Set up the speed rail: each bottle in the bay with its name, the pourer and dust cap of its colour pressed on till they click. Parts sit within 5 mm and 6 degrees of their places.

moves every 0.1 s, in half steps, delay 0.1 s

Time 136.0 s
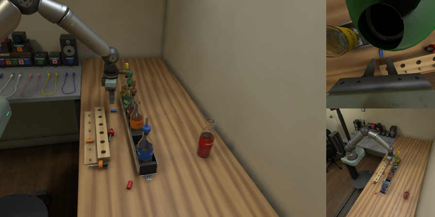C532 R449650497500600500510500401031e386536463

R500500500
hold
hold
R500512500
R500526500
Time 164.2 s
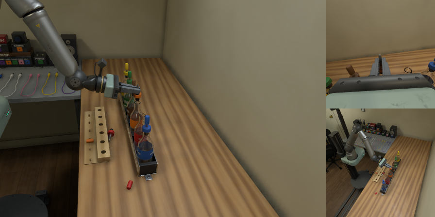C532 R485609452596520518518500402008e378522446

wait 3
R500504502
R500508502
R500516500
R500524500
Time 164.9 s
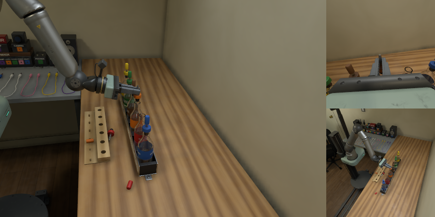C532 R485610453596520518518500402008e379523447

R500528500
R500530500
R500528500
R500526500
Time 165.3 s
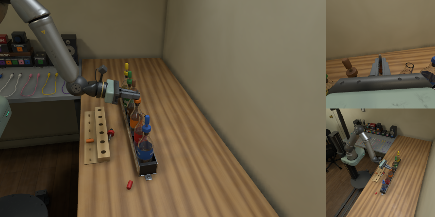C532 R485616453596520517518500402008e383526449

R500532500
R500536500
R500534500
R500532500
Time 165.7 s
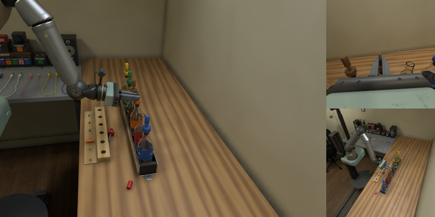C532 R485616453597516518518500402008e385528450

hold
hold
R500516500
R500504500
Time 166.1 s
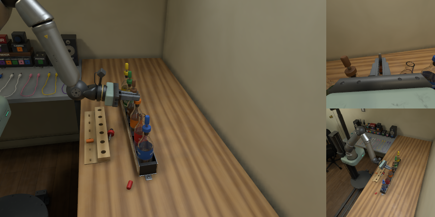C532 R485616453597515518518500402008e385528450

R500500500
R498500500499500506524
hold
R500500500
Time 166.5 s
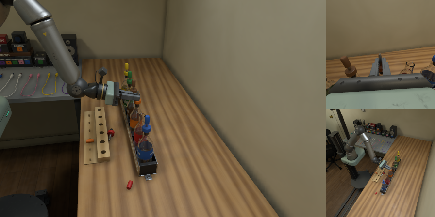C532 R485616453596520518518500402022e383527449

hold
hold
hold
R494498499
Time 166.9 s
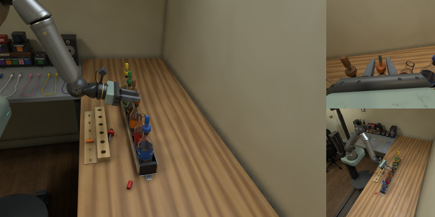C532 R485616453596520518518500402032e383527448

R485496496
R474496490499500504500
R465500483496502513500
R452508477494504523500
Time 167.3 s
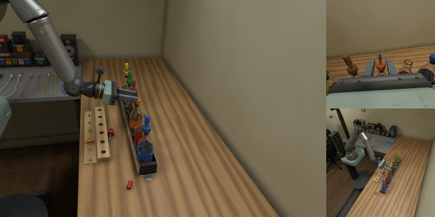C532 R482616452596522517518500402032e381525447

R443520473491504534500
R436530470491506546500
R432538468488504555500
R427540473487500557500
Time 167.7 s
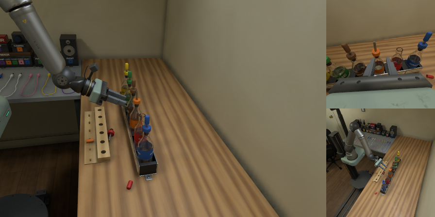C532 R470620446588546512514498401032e370516442

R425540478487500557468
R432534481490498550500
R445528483491496544500
R451528484491496542500
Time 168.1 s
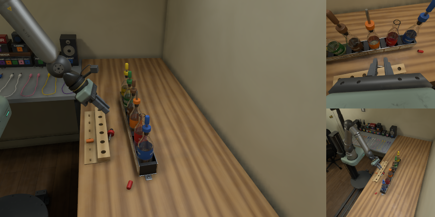C532 R454628440562578507517495402002e361511433

R443534485491496548500e514506451
R439538486492494554500
R444542491495492556500
R454544493496492549500
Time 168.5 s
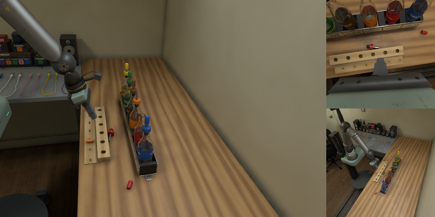C532 R442635436531595502522495403000e364512423

R467542493498494537500
R479534495498496525500
R489524498498498514500
R498516500
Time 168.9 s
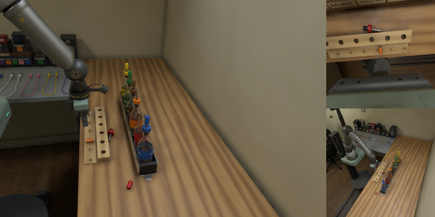C532 R434644435502600500527500404000e374517420

hold
R500502500
hold
hold
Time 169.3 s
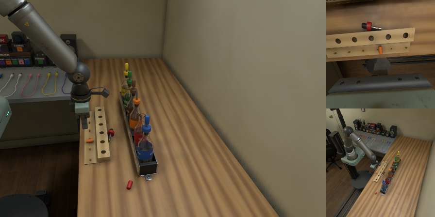C532 R434646435500600500528500404000e377518420

hold
R504500499503500493500
R508500499504502485500
R512508498505502479500
R516520499506500477500
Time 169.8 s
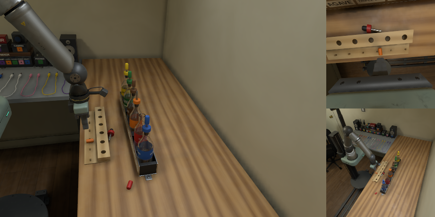C532 R435646435507600502527500404000e375518420

R518532499507500479500
R516542501505500483500
R513544504
R511538502
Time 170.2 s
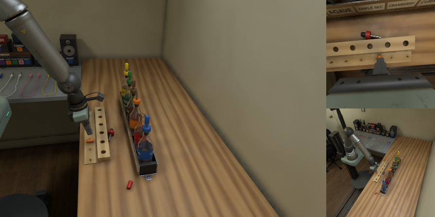C532 R439654435521598506527500404000e378519420

R508526501
R504518499
R500516502
R500514502
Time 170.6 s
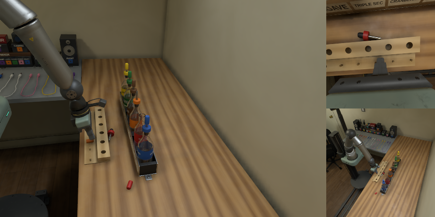C532 R440659435521597506527500404000e384523421

R500508500
hold
R497504507
R494504513
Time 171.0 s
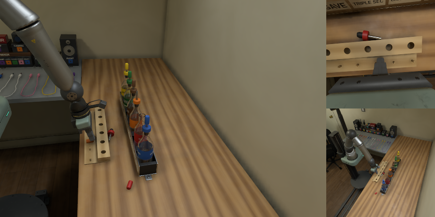C532 R440661436522597506527500404000e385524421

R493504517
R493504519500500500500
R493504521
R495504519
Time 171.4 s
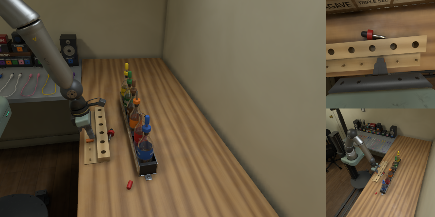C532 R439660439522597506527500404000e384524424

hold
R499502506
R500494500
R500486500
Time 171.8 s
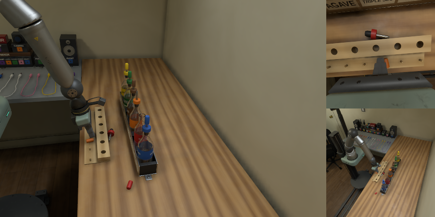C532 R438661441522597506527500404000e384524426

R498482500
R498482498
R495474497498500502500
R495464497497500507500
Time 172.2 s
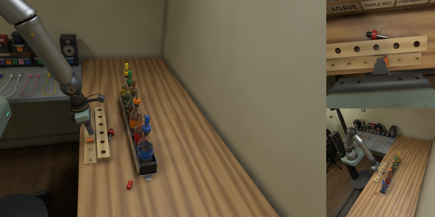C532 R438657441522597506527500404000e382522425

R498458498497498517500
R502458498494498525531
R506470497489496534500
R508484499488496538500
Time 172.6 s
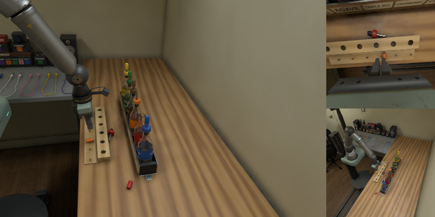C532 R437648440507600502528500404021e378519423

R508500497491498534500
R503508495494498525500
R500512498496498513500
R498512500497498505500
